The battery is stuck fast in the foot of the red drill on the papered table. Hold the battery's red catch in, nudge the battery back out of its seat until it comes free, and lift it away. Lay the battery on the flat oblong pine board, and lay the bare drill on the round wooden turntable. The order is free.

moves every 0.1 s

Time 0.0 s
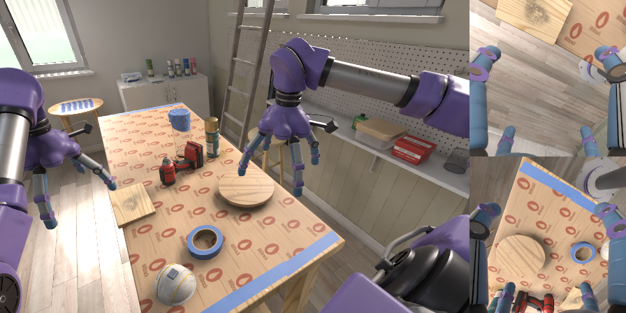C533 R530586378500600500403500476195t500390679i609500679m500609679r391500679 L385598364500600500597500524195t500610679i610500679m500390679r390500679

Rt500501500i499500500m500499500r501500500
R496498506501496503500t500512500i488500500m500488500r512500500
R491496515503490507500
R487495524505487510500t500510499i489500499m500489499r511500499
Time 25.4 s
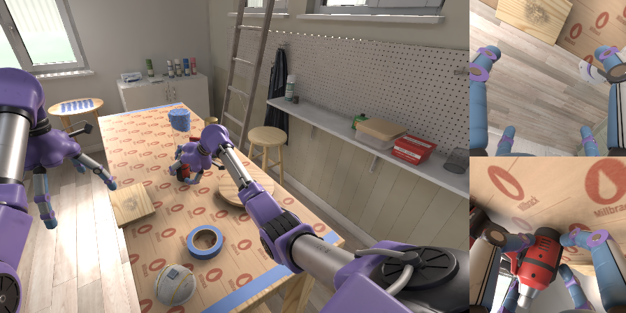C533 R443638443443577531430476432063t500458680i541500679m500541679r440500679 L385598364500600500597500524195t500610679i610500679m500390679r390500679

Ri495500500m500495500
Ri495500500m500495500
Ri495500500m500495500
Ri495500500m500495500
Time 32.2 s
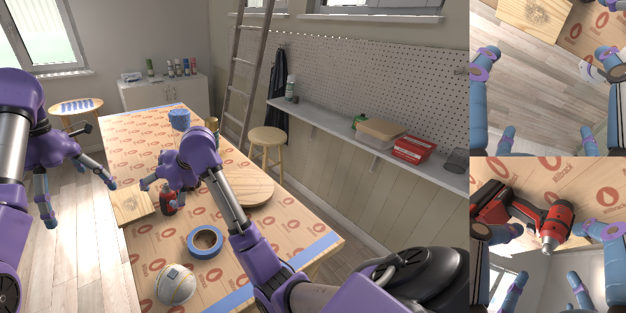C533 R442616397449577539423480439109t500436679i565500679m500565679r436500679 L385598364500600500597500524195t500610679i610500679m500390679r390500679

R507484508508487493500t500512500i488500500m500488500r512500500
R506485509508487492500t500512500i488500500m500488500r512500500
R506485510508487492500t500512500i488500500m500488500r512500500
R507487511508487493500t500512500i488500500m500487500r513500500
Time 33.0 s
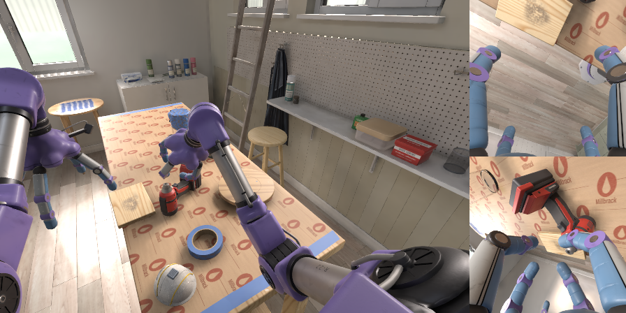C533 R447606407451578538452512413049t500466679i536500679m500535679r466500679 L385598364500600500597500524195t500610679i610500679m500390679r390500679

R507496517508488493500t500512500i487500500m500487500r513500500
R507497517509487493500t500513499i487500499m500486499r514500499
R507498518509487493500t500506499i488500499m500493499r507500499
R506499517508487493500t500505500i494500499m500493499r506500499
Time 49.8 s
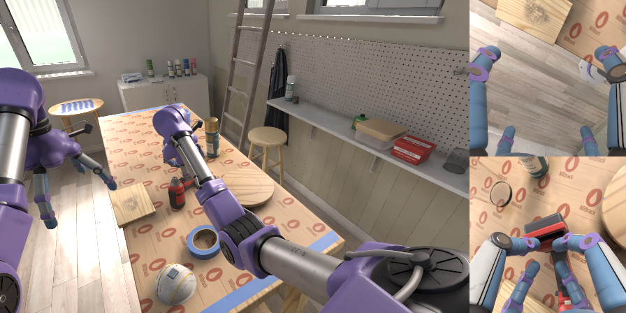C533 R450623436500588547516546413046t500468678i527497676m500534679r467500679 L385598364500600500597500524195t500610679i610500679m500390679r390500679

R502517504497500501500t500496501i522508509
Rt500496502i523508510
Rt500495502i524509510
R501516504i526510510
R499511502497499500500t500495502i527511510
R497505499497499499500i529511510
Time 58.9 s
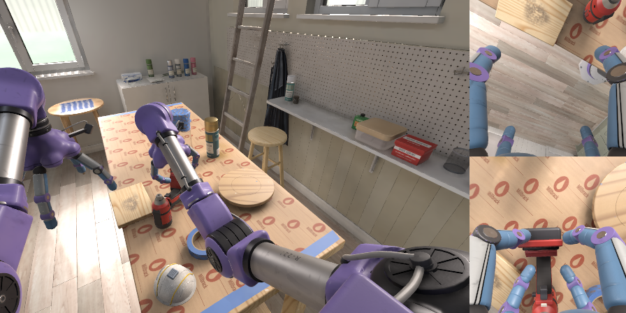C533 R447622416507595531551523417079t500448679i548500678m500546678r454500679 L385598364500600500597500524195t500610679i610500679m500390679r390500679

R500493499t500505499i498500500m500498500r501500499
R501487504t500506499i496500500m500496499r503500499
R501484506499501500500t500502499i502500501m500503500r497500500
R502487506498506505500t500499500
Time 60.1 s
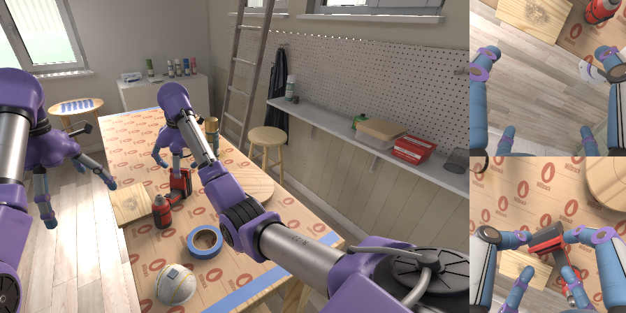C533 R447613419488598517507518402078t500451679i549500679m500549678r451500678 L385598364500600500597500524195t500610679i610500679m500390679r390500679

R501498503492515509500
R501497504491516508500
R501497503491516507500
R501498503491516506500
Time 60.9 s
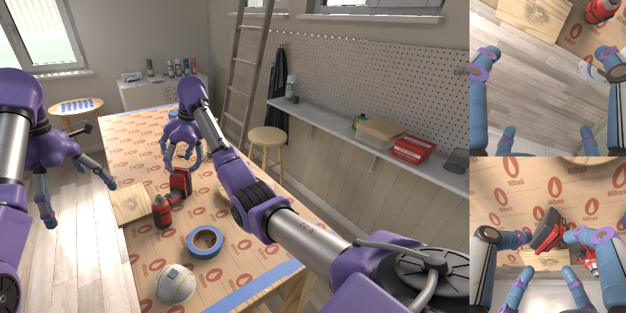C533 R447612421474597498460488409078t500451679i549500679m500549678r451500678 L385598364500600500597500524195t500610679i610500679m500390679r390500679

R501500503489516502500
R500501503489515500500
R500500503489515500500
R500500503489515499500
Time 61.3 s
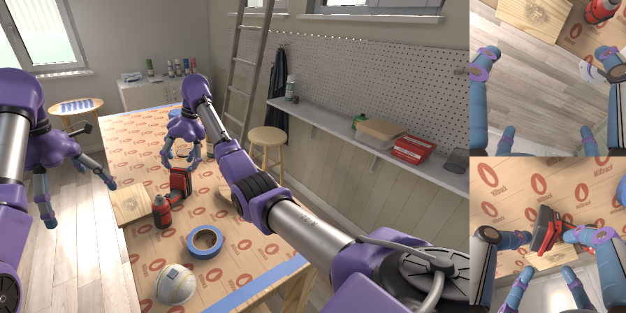C533 R447612422471595489441473424078t500451679i549500679m500549678r451500678 L385598364500600500597500524195t500610679i610500679m500390679r390500679

R501501503489515498500
R500502503488515498500
R499502503488515497500
R499501503489515497500
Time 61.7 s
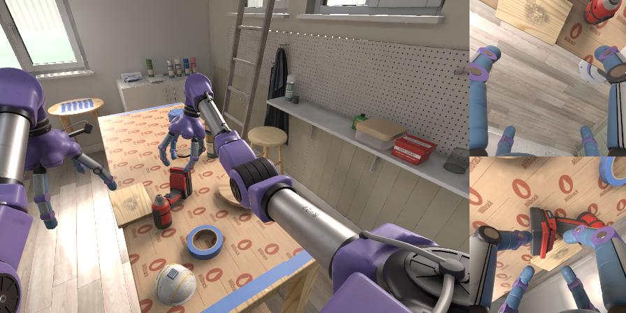C533 R447613423471593478425464445078t500451679i549500679m500549678r451500678 L385598364500600500597500524195t500610679i610500679m500390679r390500679

R500501502490514496500
R500501502494508498500
R500500501498503499500
hold
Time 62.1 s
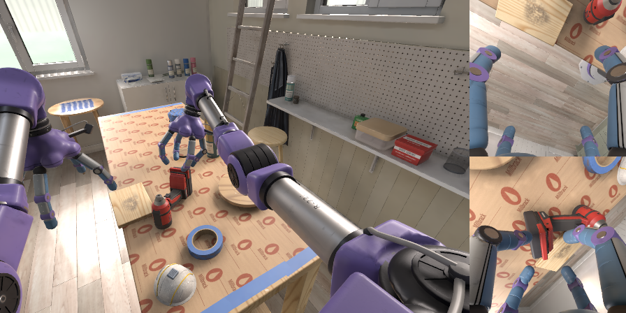C533 R447613423471592473417462460078t500451679i549500679m500549678r451500678 L385598364500600500597500524195t500610679i610500679m500390679r390500679

hold
R497503506503498504500
R494505511506497508500
R492508509508499509500
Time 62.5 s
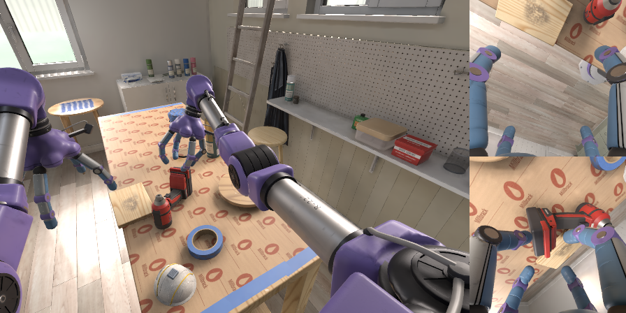C533 R446614425467591476420459456078t500451679i549500679m500549678r451500678 L385598364500600500597500524195t500610679i610500679m500390679r390500679

R491510504508502509500
R493512500505502506500
R497510498502501503500
R498506496
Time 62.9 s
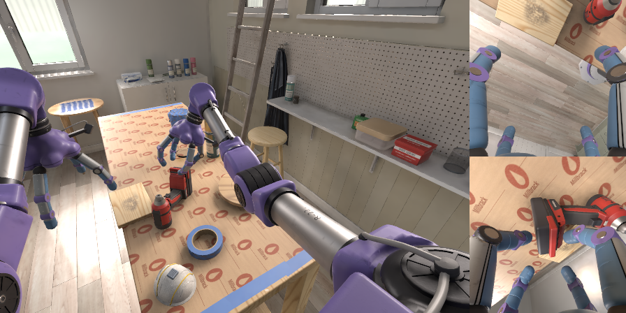C533 R443618426459589483423456454078t500451679i549500679m500549678r451500678 L385598364500600500597500524195t500610679i610500679m500390679r390500679

R499503495
R498500494499500499500
R497500492498499498500
R496501491497498496500
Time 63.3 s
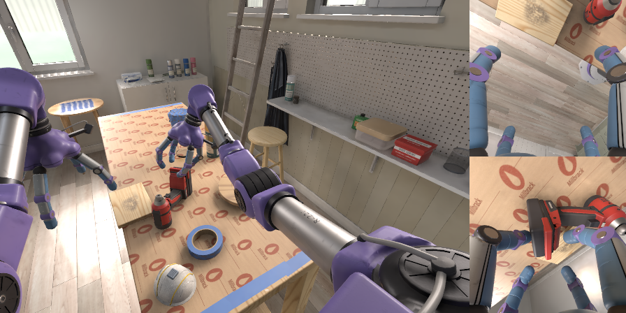C533 R442619424460590483423456454080t500449679i549500679m500549678r451500678 L385598364500600500597500524195t500610679i610500679m500390679r390500679

R496502491495498494500
R495501491494498493500t500502500
R495501491494498494500
R496501493495498495500
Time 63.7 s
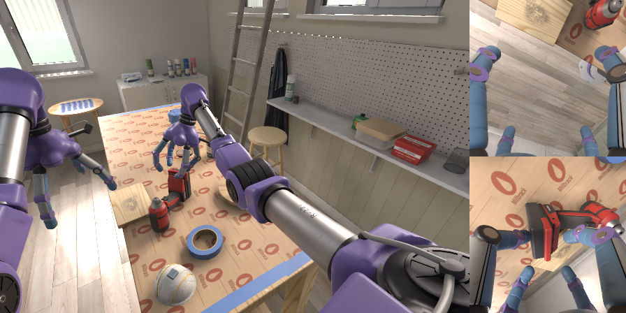C533 R441619421467591476421460455080t500449679i549500679m500549678r451500678 L385598364500600500597500524195t500610679i610500679m500390679r390500679

R498502496497498496500t500503500
R501502498498499497500
R503502499
R503502500t500503499
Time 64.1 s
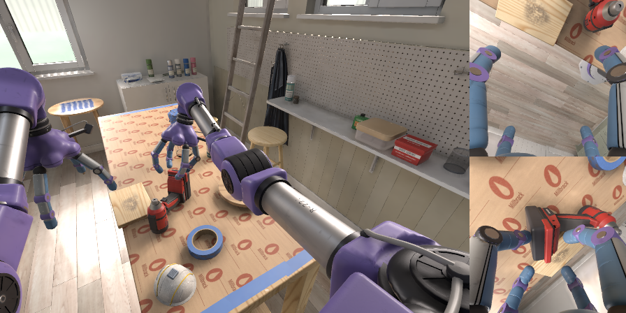C533 R441620419473592472420462454079t500451679i549500679m500549678r451500678 L385598364500600500597500524195t500610679i610500679m500390679r390500679

hold
hold
hold
R503502501500502500500
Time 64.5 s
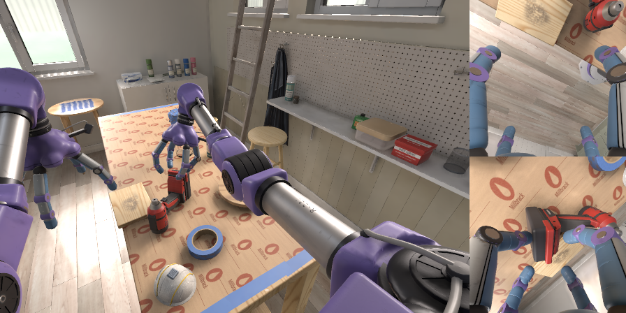C533 R442620419473592472420462454077t500452679i549500679m500549678r451500678 L385598364500600500597500524195t500610679i610500679m500390679r390500679

R506504503500504500500t500500499
R506506503t500499500
R502506502
R500507500t500499501
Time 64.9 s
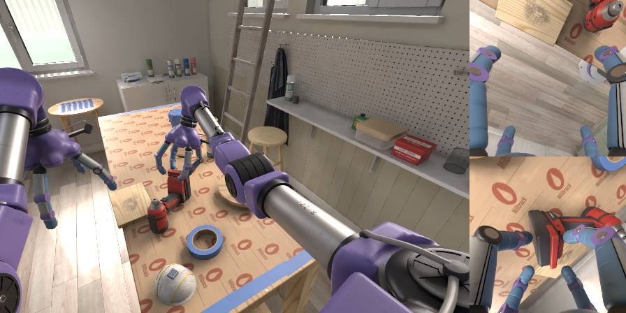C533 R443622421472592473418462457078t500452678i549500679m500549678r451500678 L385598364500600500597500524195t500610679i610500679m500390679r390500679

R500507500
R501507501
R501507502i498499500
hold
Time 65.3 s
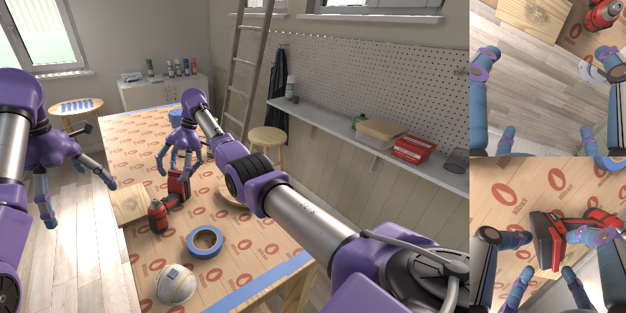C533 R443624421472592472418462458078t500451679i551503679m500549678r451500678 L385598364500600500597500524195t500610679i610500679m500390679r390500679

Ri497496500
Ri496495500
Ri496494500
R500503501501500501500i495494500
R501503501502499504500i495493500
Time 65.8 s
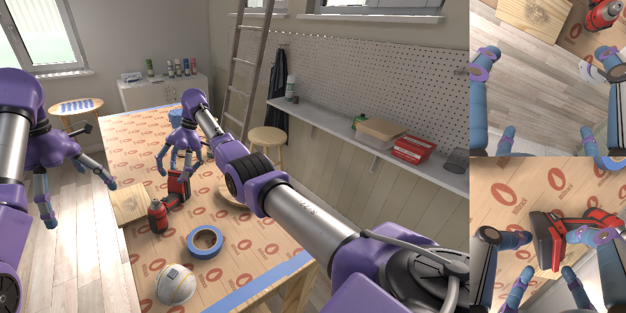C533 R443624421471592472418461458078t500451679i552503679m500549678r451500678 L385598364500600500597500524195t500610679i610500679m500390679r390500679

R502502501502498507500
R503503501502499506500i493493499
Ri493492499
Ri493491499
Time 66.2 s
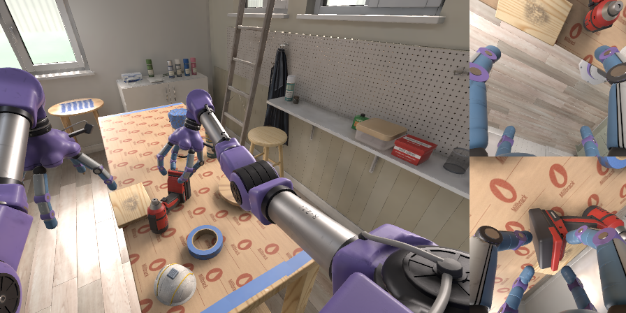C533 R444624421465590473421456456078t500451679i551503679m500549678r451500678 L385598364500600500597500524195t500610679i610500679m500390679r390500679

Ri492490499
R501504501t500506500i496493499m500495501r505500501
Rt500512500i498496500m500489501r511500501
Rt500512500m500488500r511500500
Rt500512500i499496500m500487500r513500500
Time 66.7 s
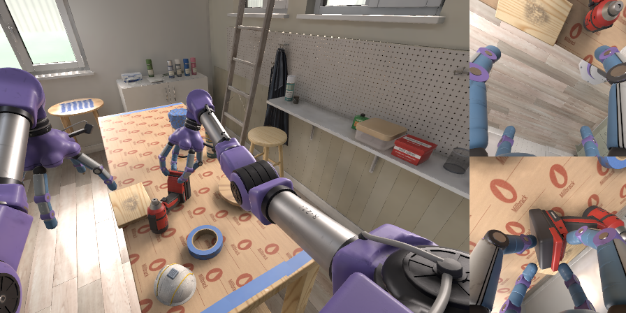C533 R444624421465590473421456456057t500462679i551505679m501539679r461500679 L385598364500600500597500524195t500610679i610500679m500390679r390500679

Rt500500499m500487500r513500500
Rt500498499m499500499r512500500
Rt500508497i490495498m498491496r505500497
Rt500514496i482496495m498484492r512501492
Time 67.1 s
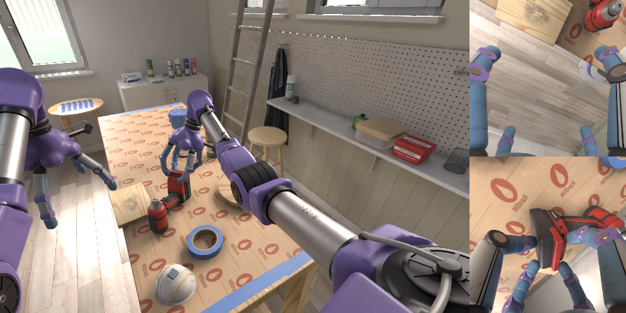C533 R444624421465590473421456456053t500464679i552505679m502537680r468498680 L385598364500600500597500524195t500610679i610500679m500390679r390500679

Rt500517493i476495492m498477489r518501488
Rt500515494i476494492r517502491
Rr513504493
Rt500514494i479493493r513504493
hold
Rt500517492i474493491m498475488r517504491
R500503500501500503500t500524488i464493485m498465481r527504484
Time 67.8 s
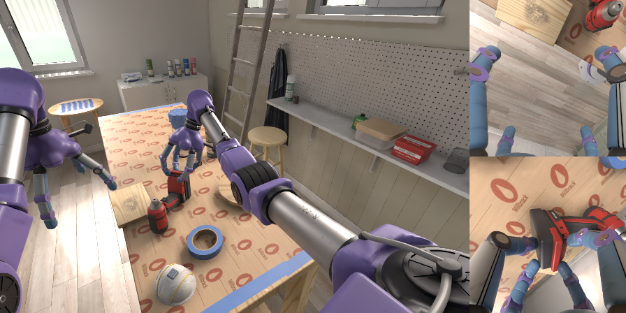C533 R444624421465590473422456456049t500467678i548508678m502536679r472496676 L385598364500600500597500524195t500610679i610500679m500390679r390500679

R501503499502500506500t500525487i462493484m498464479r529504483
R501503499m498463479
R500503499501500502500
hold
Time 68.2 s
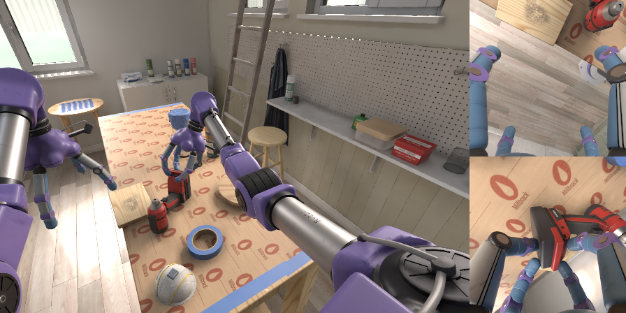C533 R444624421460588475424453455047t500469677i545513677m503535679r475494675 L385598364500600500597500524195t500610679i610500679m500390679r390500679

hold
hold
R500503499500500503500
R501502499501500505500
R501502499501501507500
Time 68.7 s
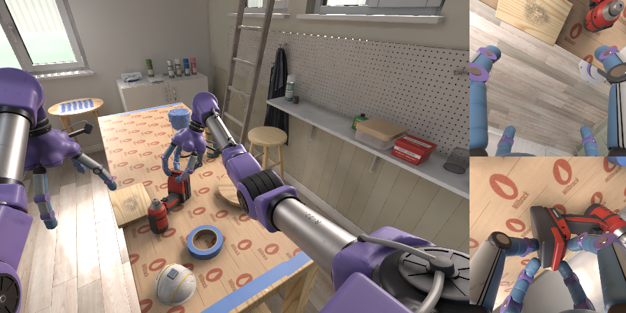C533 R444624421459588475425452455046t500469677i545514677m503535679r475494675 L385598364500600500597500524195t500610679i610500679m500390679r390500679

R500502499501501507500
R500502499
hold
R499502499500501502500
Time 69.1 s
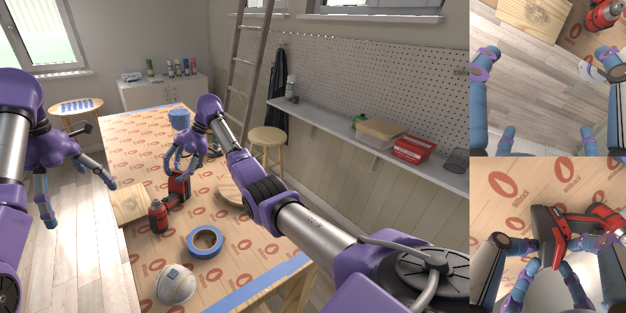C533 R444624421454586477427449455045t500470676i544515677m504535679r477493674 L385598364500600500597500524195t500610679i610500679m500390679r390500679

hold
hold
R498499499499500500500t500520490i467488486m496464479r522504486
R498496498498501497500t500512494i474488490m496475486r512504492
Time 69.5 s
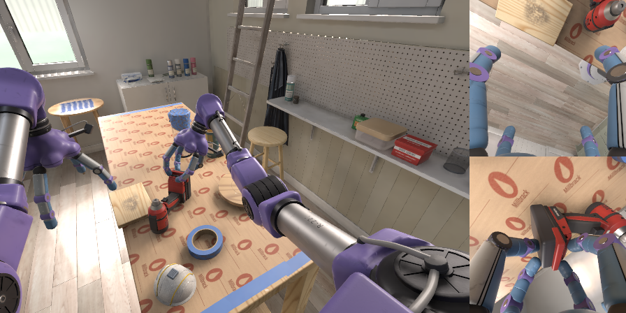C533 R444624421455586477427449455045t500470676i544515677m504535679r477493674 L385598364500600500597500524195t500610679i610500679m500390679r390500679

R497492497497501495500t500495500i490488498m496497496r491504501
R497487497496501495500t500483502i504489502m496513500r476508505
R496481499496501495500t500483502i507489502m496517501r472509506
R497480501497500494500t500486501i511493503m498517502r478506504
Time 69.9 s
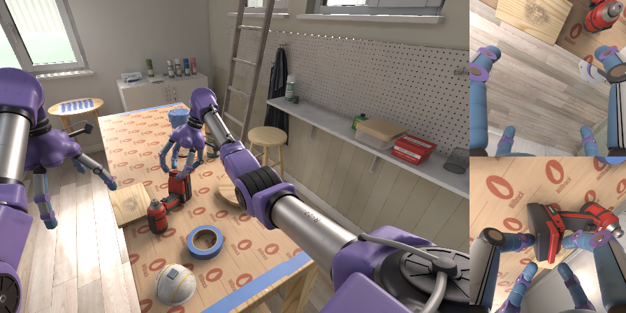C533 R444620420461588473422453458068t500454679i544504678m501543678r458499678 L385598364500600500597500524195t500610679i610500679m500390679r390500679

R499482503t500495500i505496501m499507501r492501501
R500486503498503497500t500501500r499500500
R501493502493518494500
R500497501487534489500
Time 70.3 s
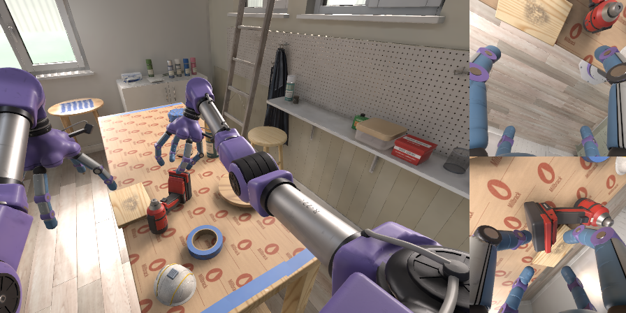C533 R443614421465589472415457469079t500451679i549500679m500550679r450500679 L385598364500600500597500524195t500610679i610500679m500390679r390500679

R500500500484542487500r501500500
R500500500483543487500
R500500500483543487500
R500500500483543487500
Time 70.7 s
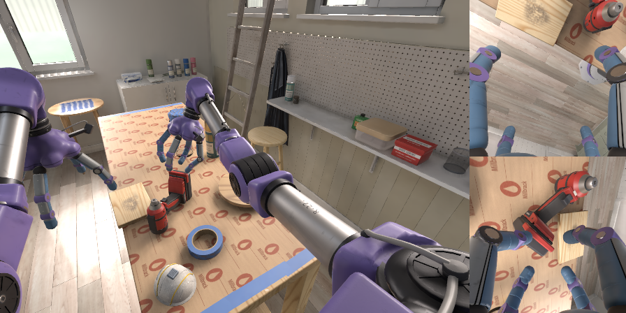C533 R444614421465589472408472527079t500451679i549500679m500550679r451500679 L385598364500600500597500524195t500610679i610500679m500390679r390500679

R500500500483543487500
R500500500483543487500
R500500500485538488500
R500500500491522493500
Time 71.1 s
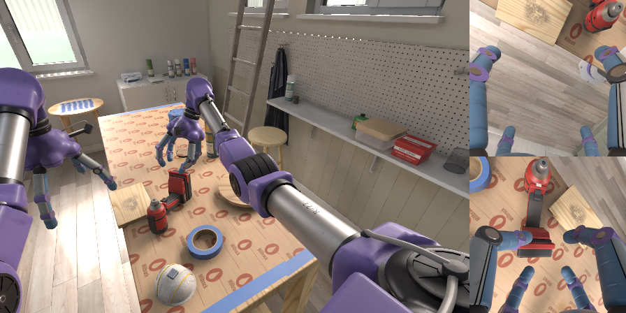C533 R444614421465590473446504584079t500451679i549500679m500550679r451500679 L385598364500600500597500524195t500610679i610500679m500390679r390500679

hold
hold
R503507498500503500500
R505515496500506500500
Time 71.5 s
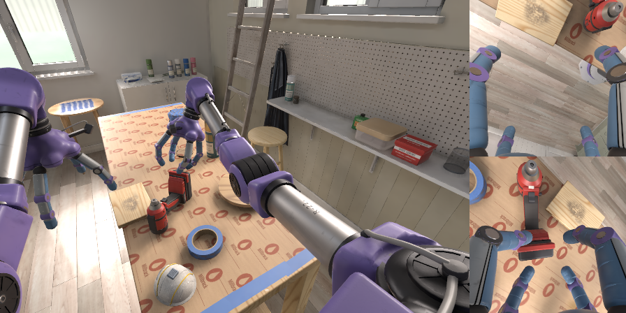C533 R444614421464589473453508588079t500451679i549500679m500550679r451500679 L385598364500600500597500524195t500610679i610500679m500390679r390500679

R505519497
R502516498
R500512499
R500509500
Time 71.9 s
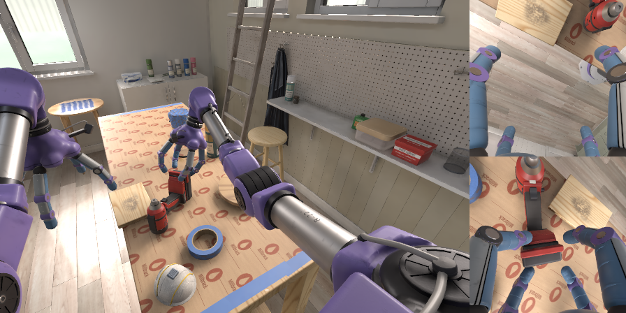C533 R445621420463589474456508589079t500451679i549500679m500550679r451500679 L385598364500600500597500524195t500610679i610500679m500390679r390500679

R500507500
R500506500
R500506501
R501507502
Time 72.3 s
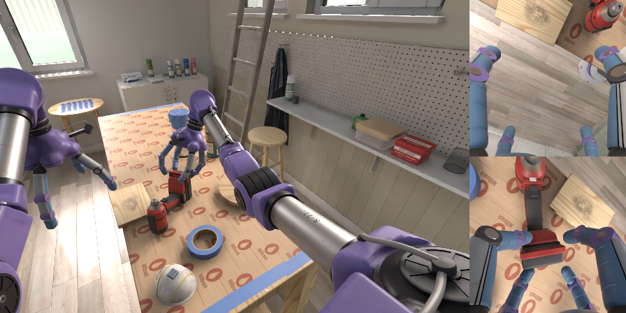C533 R445623420463589474456508589079t500451679i549500679m500550679r451500679 L385598364500600500597500524195t500610679i610500679m500390679r390500679

hold
R501506501
Rt500501500
R501506501
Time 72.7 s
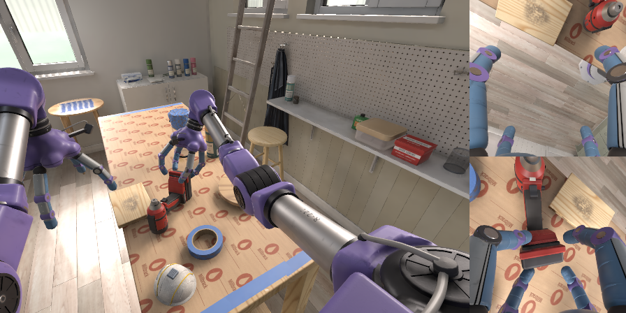C533 R445623420463589473456509589080t500450679i549500679m500550679r451500679 L385598364500600500597500524195t500610679i610500679m500390679r390500679

hold
R502506500502499503500t500502500
R503506500503498505500
hold
R502507501502498501500
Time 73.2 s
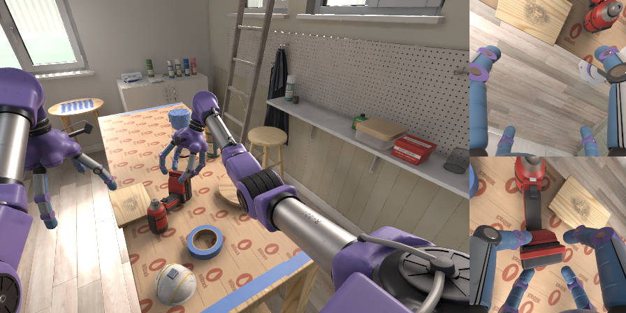C533 R445623420460588474455506589080t500450679i549500679m500550679r451500679 L385598364500600500597500524195t500610679i610500679m500390679r390500679

hold
hold
Rt500505500i495500500m500495500r505500500
hold
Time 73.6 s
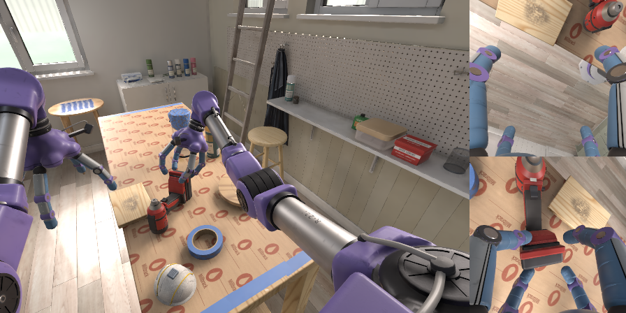C533 R445623420460588473454506589079t500450679i548500679m500549679r452500679 L385598364500600500597500524195t500610679i610500679m500390679r390500679

Ri494500500m500495500r505500500
Rt500505500i494500500m500495500r505500500
Ri494500500m500495500r505500500
Ri494500500m500495500r505500500
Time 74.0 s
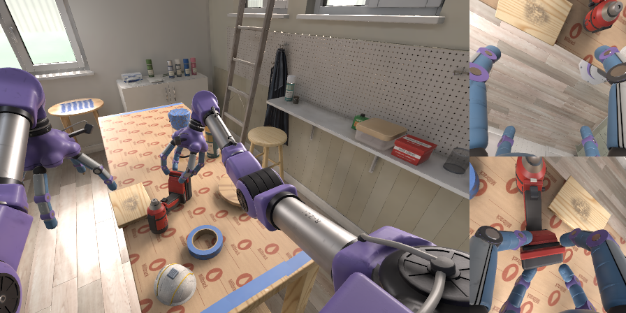C533 R445623420460588473454506589071t500451679i541500679m500542679r458500679 L385598364500600500597500524195t500610679i610500679m500390679r390500679

Rt500501500i494500500m500495500r501500500
Ri498500500m500495500
Ri500500499m500495500
Rm500494500
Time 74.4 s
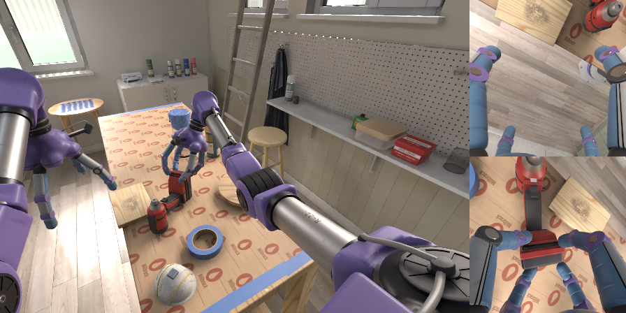C533 R445623420460588473454506589066t500451679i538499679m500536679r458500679 L385598364500600500597500524195t500610679i610500679m500390679r390500679

Rt500501500m500494500
Rt500502499i498501499m500498499r502500499
Rt500508498i489501496m500490495r512500496
Rt500518494i476501490m500478488r524500490
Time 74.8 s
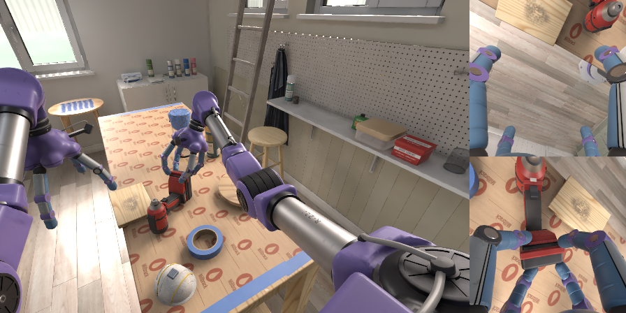C533 R445623420460588474454506589063t500451678i536499678m499534679r461502678 L385598364500600500597500524195t500610679i610500679m500390679r390500679

Rt500527490i465501482m501466480r535499482
Rt500528489i467501482m502465480r534497482
Ri475503485m504469481r529494484
Ri478505487m505470482r525492486
hold
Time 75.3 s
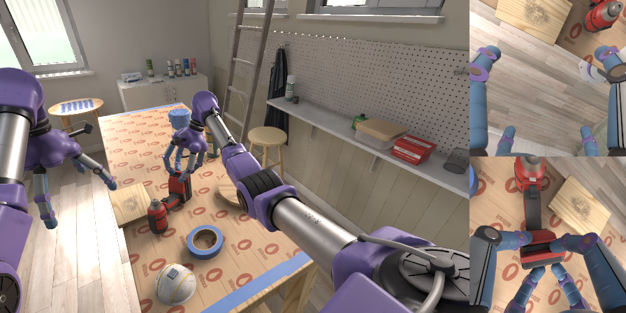C533 R445623420460588474455506589057t500452678i524495673m494528676r471509674 L385598364500600500597500524195t500610679i610500679m500390679r390500679

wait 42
R502508500
R502510500502498501500
R503513500503498502500
R503515500504498502500
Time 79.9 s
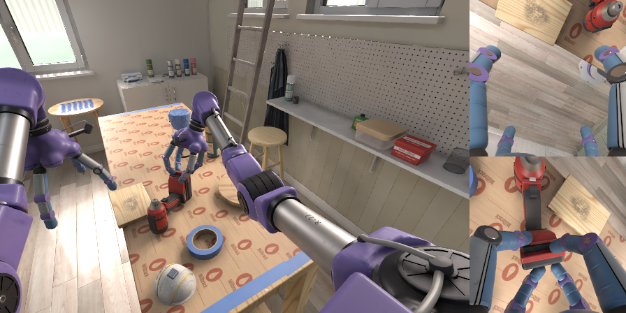C533 R445623420459588475455504589056t500452678i523495673m494528676r471509674 L385598364500600500597500524195t500610679i610500679m500390679r390500679

R504518500504498501500
R504520501504498501500
R504522501505498501500
R503521499t500522491i480509489m507475485r521489489
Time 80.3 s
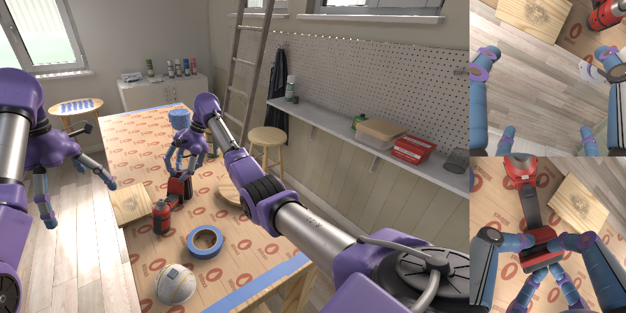C533 R445624421458588478456502590045t500458676i522490672m493523674r476512672 L385598364500600500597500524195t500610679i610500679m500390679r390500679

R503522499504498500500t500520492
hold
hold
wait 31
R502519500503499500500
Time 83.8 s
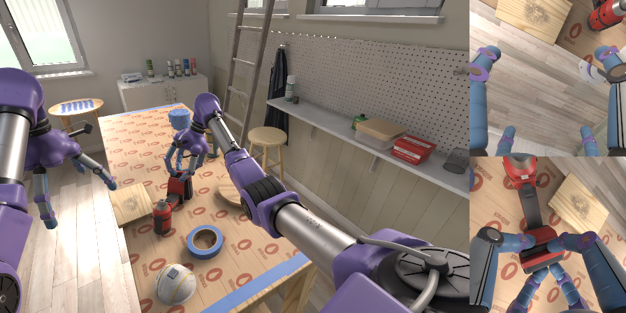C533 R445624421458588478455500589045t500459676i522490672m493524674r476513672 L385598364500600500597500524195t500610679i610500679m500390679r390500679

R502515500502499500500
R501512500
R501508500502499500500t500519493i481510490m506476486r518487491
R500504499t500520492i481510489m506476485r519488490
